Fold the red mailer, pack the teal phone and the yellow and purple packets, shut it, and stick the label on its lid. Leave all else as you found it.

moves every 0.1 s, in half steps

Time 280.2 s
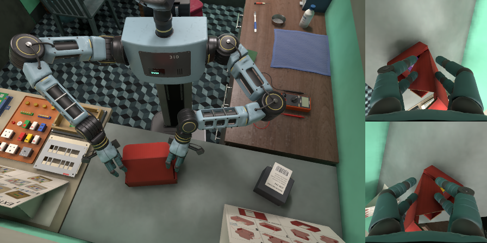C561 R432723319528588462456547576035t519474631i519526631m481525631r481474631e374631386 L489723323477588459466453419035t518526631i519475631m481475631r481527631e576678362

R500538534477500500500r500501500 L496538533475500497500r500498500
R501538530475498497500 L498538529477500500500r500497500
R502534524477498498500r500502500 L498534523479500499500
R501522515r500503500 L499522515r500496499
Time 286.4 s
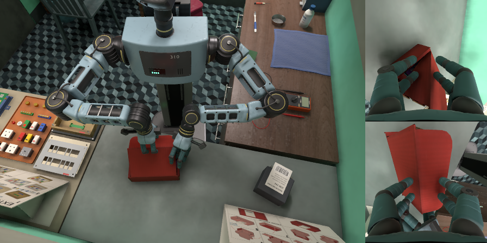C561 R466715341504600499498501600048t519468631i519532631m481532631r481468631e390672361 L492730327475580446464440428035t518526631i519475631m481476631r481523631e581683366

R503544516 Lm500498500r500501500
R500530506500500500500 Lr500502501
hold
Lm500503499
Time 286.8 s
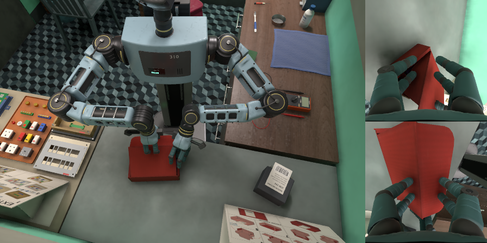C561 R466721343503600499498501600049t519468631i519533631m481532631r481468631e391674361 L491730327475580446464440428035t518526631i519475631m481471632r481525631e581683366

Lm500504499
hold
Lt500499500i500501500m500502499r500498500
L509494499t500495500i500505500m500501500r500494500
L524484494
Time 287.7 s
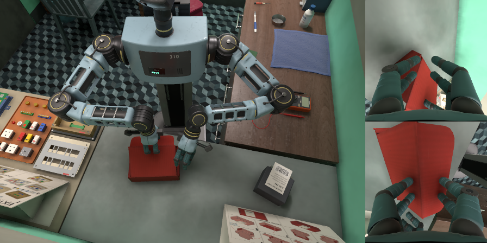C561 R466721343503600499498501600049t519468631i519533631m481532631r481468631e391674361 L497721320473580447463440429019t518517631i519482631m481472631r481516631e585678368

L494468425500550506500t500495500i500504500r500494500
Rr500500499 L479504426500574513500t500495500i500504500r500494500
L468532426499592515500t500495500i500504500r500494500
L463546422497600518500t500495500i500504500r500494500
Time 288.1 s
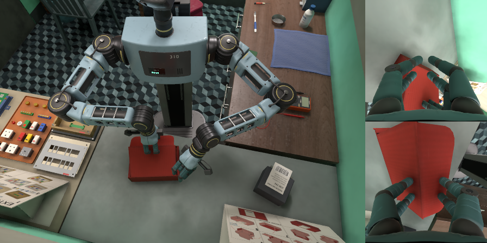C561 R466721343503600499498501600049t519468631i519533631m481532631r481468631e391675361 L493722308450579465439439449008t518510631i519487631m481472631r481509631e586676369

L455554426497600518500t500495500i500504500r500494500
Rt500500501r500500501 L444562432497594518500t500495500i500504500
L429568456496576516500t500496500i500504500
L420570485498548512500i500504500
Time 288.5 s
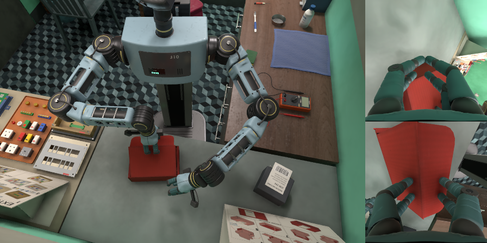C561 R466721342503600499498501600049t519467632i519533631m481532631r481468631e391674361 L483732298432573495428432484000t518505631i519491631m481472631r481504631e571684360

L415572509497524507500i500505500
L419572523i500505500
L431560530t500491496i500512495m500514497r500488494
Rt500501499 L451544535t500495498i500505497m500507499r500495497
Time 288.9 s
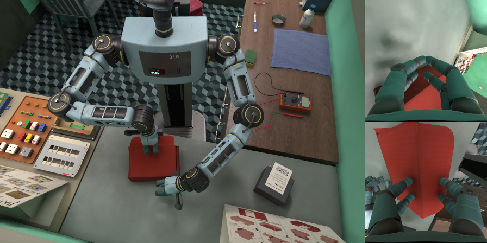C561 R466721342503600499498501600049t519467632i519532631m481532631r481467631e391674361 L470743301430572499429431490000t518505631i519493632m481478630r481499629e559690358

L471524532
hold
Lt500497499
hold
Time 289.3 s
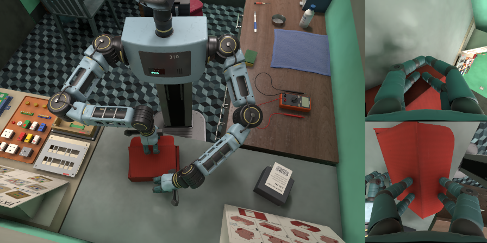C561 R466721342503600499498501600049t519467631i519532631m481532631r481467631e391675361 L468745304430572499429431490000t518504631i519492631m481480630r481499628e559692358

hold
R500510506478500502500 L490496509499506502500t500497498i500505498
R501520509457500505500 L484494513497510503500
R500526506449500504500 L484494513497510503500
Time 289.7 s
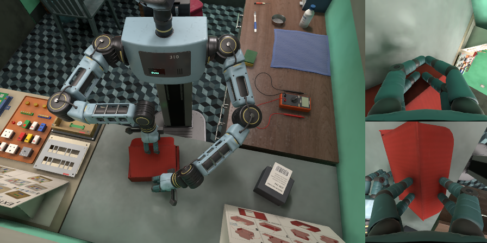C561 R466723343501599485498515599048t519468631i519532631m481532631r481467631e390675362 L466745305430571501429430493000t518504631i519492631m481480630r481499628e558692358

R500526500454500502500 Lt500498499
R502526490466498500500 Li500504498
R502524484477498500500
R501524475491500501500
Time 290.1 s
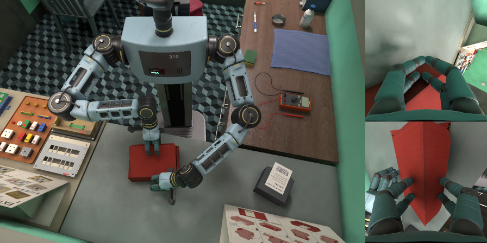C561 R466727341501594467497533594048t519468631i519532631m481532631r481468631e389676362 L466744305429571502429429494000t518505631i519492631m481480630r481499628e558692358

R502524473500500500500
R501522479
R501518492
R499518502498500499500
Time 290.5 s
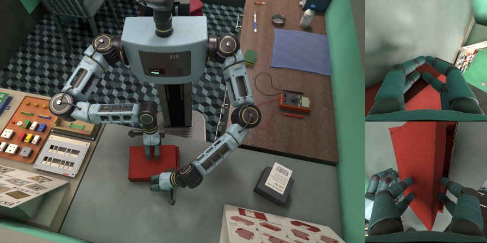C561 R466730338501595468497532595049t519468631i519533631m481533631r481468631e390677362 L466744305429571502429429494000t518505631i519492631m481480630r481499628e558692358

R500520506496500499500
R500520506498500499500
R500518504504500500500r500500499
R499510502521500501500i500497499m500497499 Lt500498499
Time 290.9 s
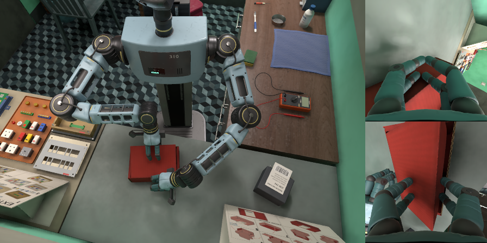C561 R466733338501594467497533594051t519468631i519535631m481535631r481467631e390679363 L466744305429571502429429494000t518505631i519492631m481479630r481499628e558692358

R499502502540500502500i500496499m500496499
R499498502552500503500t500502500i500495499m500495499r500504500
R501500503555500501500t500506500i500490499m500490499r500509500
R500508504547500501500t500506499r500510499
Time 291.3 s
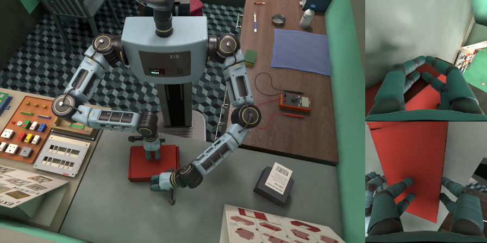C561 R466733339499600494497506600050t519468631i519534631m481534631r481467631e392679362 L466744305429571502429429494000t518505631i519492631m481480630r481499628e557692358

R500514506537500499500t500507499i500489499m500489499r500511499 Lt500498499
R500522506t500508499i500488498m500488498r500512498
R500524506t500506499i500489498m500489498r500511498
R500522504t500503500i500492499m500492499r500508499
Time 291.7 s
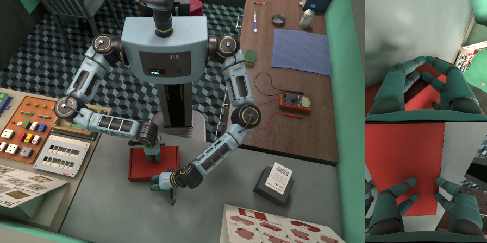C561 R466736340500600506497494600033t519475630i519524630m481525630r481477629e394680361 L466744305429571502429430494000t518505631i519492631m481479630r481499628e558692358

R500518506t500497501i500500501m500500501r500498501
R500512506502500501500t500491502i500509502m500509502r500490502
Rt500490502i500509501m500509501 Li500503499
Rt500490501r500491501
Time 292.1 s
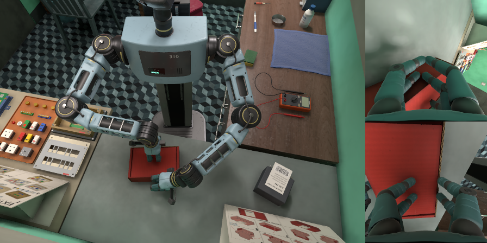C561 R466738341499600506497494600042t519472631i519531631m481531631r481473630e394681361 L466744305429571502429429494000t518505631i519492631m481479630r481499628e558692358

Rt500490501r500492501
Rt500490501r500492501 Li500503498
hold
Rt500491501r500492501
R500488500t500510501i500488500m500488500r500510501e501490496 L501488496t500501499i500502499r500503501
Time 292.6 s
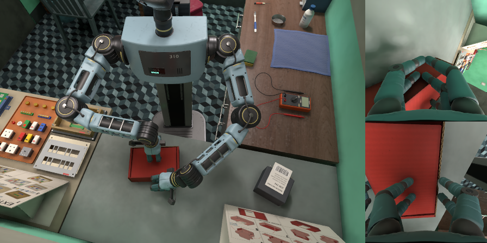C561 R466738341499600506497494600048t519468631i519532631m481533631r481469631e394681361 L466744305429571502429429494000t518505631i519492630m481479630r481499628e557692358

R500456500e500476494 L506468485t500509500i500494500m500499500r500511502
R491426495503492499500t500512500i500488500m500488500r500512500 L523442483t500517501i500486501m500498501r500520503
R477412487501478498500t500508498i500489498m500489498r500511497 L552418494t500517501i500485501r500521502
R457426473498458499500t500519492i500472488m500472488r500528488 L578408508
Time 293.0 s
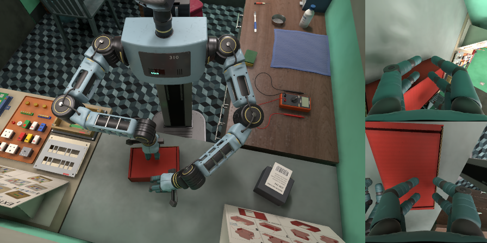C561 R465730339500600507495493600025t519479632i519520631m481521631r481480631e393676361 L468739303429571502429430494017t518517631i519484631m481478631r481512631e561689358

R434450458496436499500t500506498i500493498m500493498r500507498 L596406517499498502500t500504500
R418472446496420499500t500496502i500507503m500507503r500493503 L610416524499492502500i500498500
R408482438497412497500 L623430531498484506500
R406486437497408497500i500509503m500508503 L632446541495478507500t500499500e624470585
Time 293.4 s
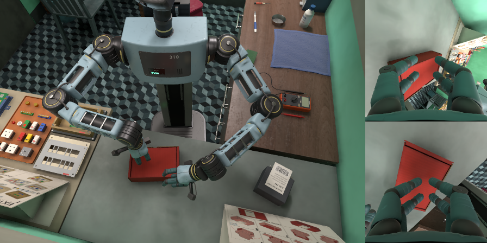C561 R452722330499600505453495588015t519483630i519515630m481515630r481485630e385672364 L486722306429570497430429492032t518524631i519476631m481477631r481523631e578683364

R405486439496408499500 L640458548495472509500i500501500e624470607
R405486439496408499500 L643464552494470511500e615464620
R405486439496408499500 L645466552494468511500
R406486437496408499500 L618472544495474509500
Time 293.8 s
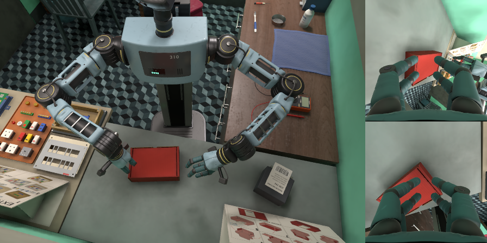C561 R436719320499600503415498552020t519482631i519518631m481518631r481482631e379670368 L510715313427565482437424483030t518523631i519477631m481477631r481523631e598677384

R404488436494408498500 L573482527
R419490448494424498500
R448494468496452499500
hold
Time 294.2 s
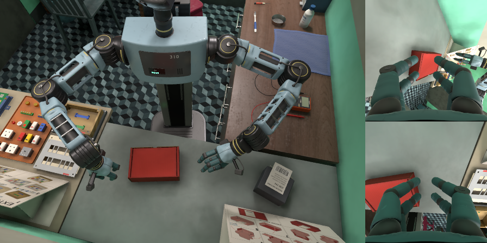C561 R423718310500600500401500510020t519482631i519518631m481518631r481482631e376669371 L519713316427563476440423480030t518523631i519477631m481477631r481523631e603674393

L501500503500500500500
hold
hold
B499500501
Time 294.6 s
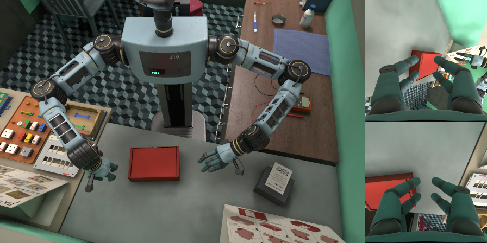C561 R422717310500600500400500507020t519482631i519518631m481518631r481482631e376669371 L520713317427563476440423480030t518523631i519477631m481477631r481523631e603674393

B491497508
B476493519
B464490529
B462489531
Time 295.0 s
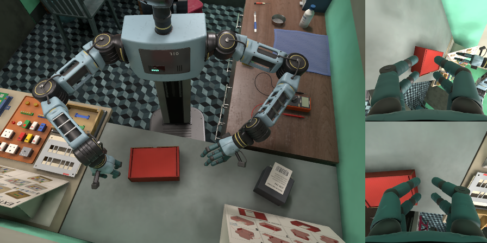C561 R427718315500600500400500502020t519482631i519518631m481518631r481482631e377668375 L523714326428564473441423477030t518523631i519477631m481477631r481523631e603674408

B470491525
B485496512
hold
hold
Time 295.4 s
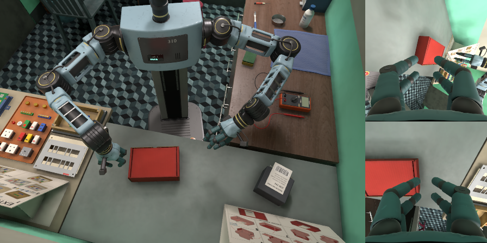C561 R430717323500600499400500498020t519482631i519518631m481518631r481482631e378669378 L526713339429563469442423475030t518523631i519477631m481477631r481523631e602674422

hold
hold
hold
L497496507
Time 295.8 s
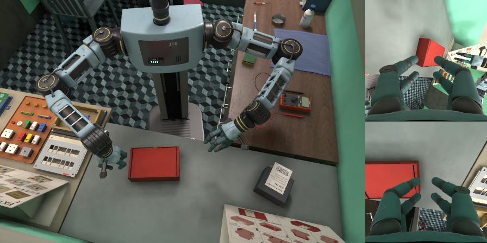C561 R430717322500600500400500498020t519482631i519518631m481518631r481482631e378669378 L526713338429563469442423475030t518523631i519477631m481477631r481523631e602674421

hold
hold
R500500500500498500500
hold
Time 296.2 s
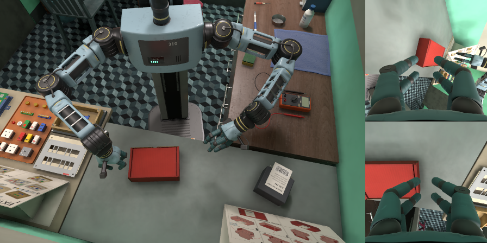C561 R430718321500600500400500497020t519482631i519518631m481518631r481482631e378669378 L526713337429563469442423474030t518523631i519477631m481477631r481523631e602674421

hold
hold
L552510498497490503500
L607520495493478508500
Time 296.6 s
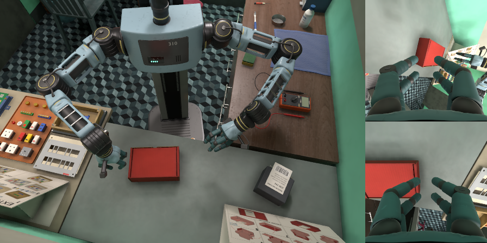C561 R430718321500600500400500497020t519482631i519518631m481518631r481482631e378669378 L528714337429563468442422474030t518523631i519477631m481477631r481523631e603674422

L648528494491470512500
L662530495489466511500
L663532493489466511500
L663532493489466511500
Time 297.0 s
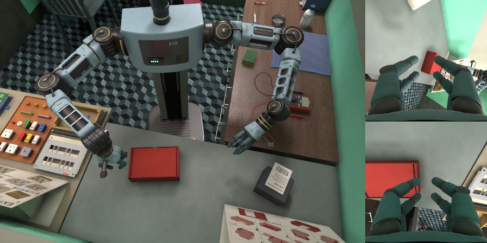C561 R430717321500600500400500497020t519482631i519518631m481518631r481482631e378669378 L553718336432556452453417469030t518523631i519477631m481477631r481523631e605669435

L661532492489466511500
L661532492490466509500
L661530492490466509500
L661530492489466511500
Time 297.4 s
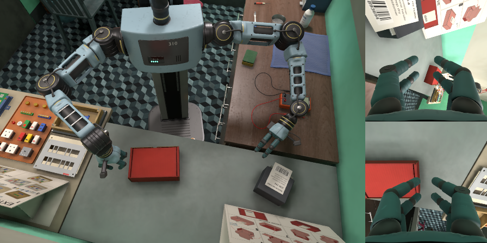C561 R430718321500600500400500497020t519482631i519518631m481518631r481482631e378669378 L581724334440549437465413466030t518523631i519477631m481477631r481523631e606667439

L661530492489466511500
L650530492489468511500
L607520495493476506500
L554510499
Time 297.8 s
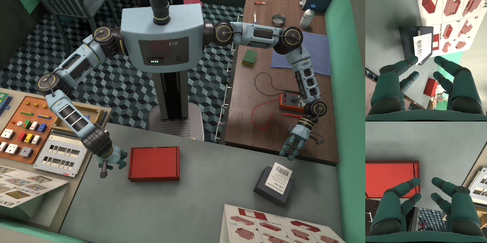C561 R430718321500600500400500497020t519482631i519518631m481518631r481482631e378669378 L607729332449541424477409466030t518523631i519477631m481477631r481523631e605672436

hold
L499498502498498499500
hold
hold
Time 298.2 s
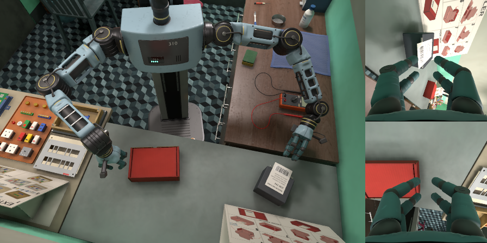C561 R430718321500600500400500497020t519482631i519518631m481518631r481482631e378669378 L609729332451541423478409466030t518523631i519477631m481477631r481523631e605672436

hold
L492522493
L487542484500498500500
L479554475
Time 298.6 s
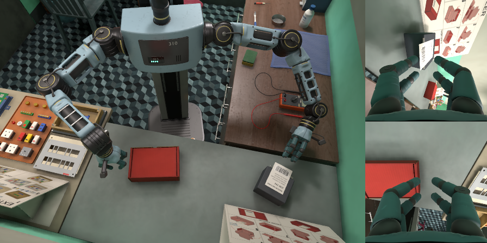C561 R430718321500600500400500497020t519482631i519518631m481518631r481482631e378669378 L608732331451540423478409466030t518523631i519477631m481477631r481523631e605674434

L479548471
L479532471
L479516471e492516471
L478504473
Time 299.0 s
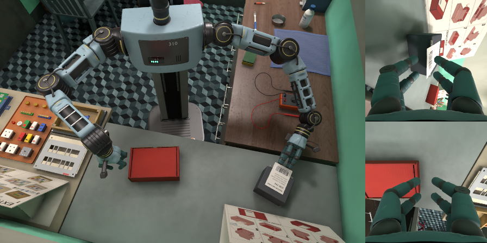C561 R430718321500600500400500497020t519482631i519518631m481518631r481482631e378669378 L605739325451540422479408466030t518523631i519477631m481477631r481523631e603679429

L480500473
L486498482
hold
hold
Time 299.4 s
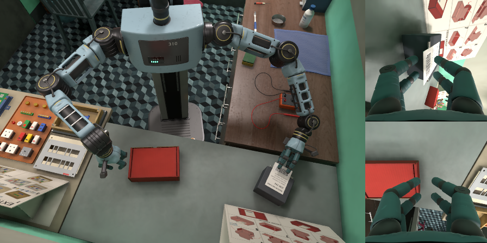C561 R430718321500600500400500497020t519482631i519518631m481518631r481482631e378669378 L603739322452541422479409466030t518523631i519477631m481477631r481523631e602680426

hold
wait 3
L497498503
L495498502
hold
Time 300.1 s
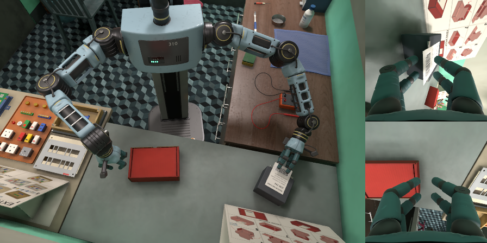C561 R430718321500600500400500497020t519482631i519518631m481518631r481482631e378669378 L603739322452541422478409466030t518523631i519477631m481477631r481523631e603680427

hold
hold
Lt500495500i500505500m500505500r500494500
hold
Lt500494500i500505500m500505500r500494500
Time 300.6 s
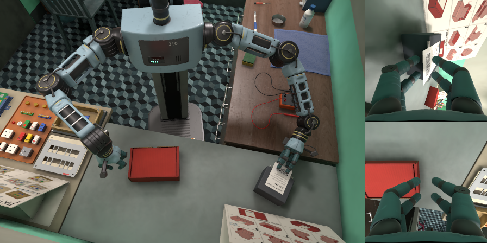C561 R430718321500600500400500497020t519482631i519518631m481518631r481482631e378669378 L602739322452541422478409466022t518519631i519481631m481481631r481518631e603680427

Lt500494500i500505500m500505500r500494500
Lt500494500i500505500m500505500r500494500
Lt500494500i500505500m500505500r500494500
Lt500494500i500505500m500505500r500494500
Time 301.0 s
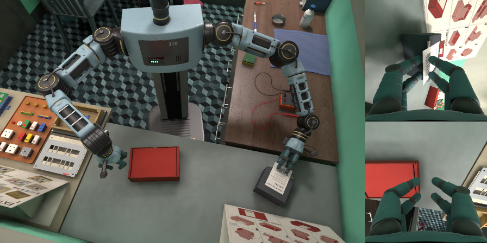C561 R430718321500600500400500497020t519482631i519518631m481518631r481482631e378669378 L602739322452541422478409466009t518511631i519486631m481487631r481512631e603680427

Lt500494500i500505500m500505500r500494500
Lt500494500i500505500m500505500r500494500
Lt500499500i500505500m500505500r500495500
Li500505500m500505500r500499499
